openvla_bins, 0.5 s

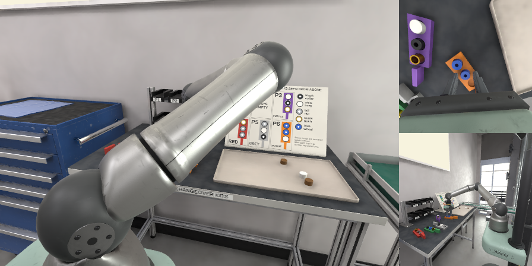R -27 72 810, -1 94 35, 83 21 -52, 35. Base. Camera 385, 1 -94 -35

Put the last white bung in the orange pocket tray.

196 113 99 147 146 117 103 128 128 128
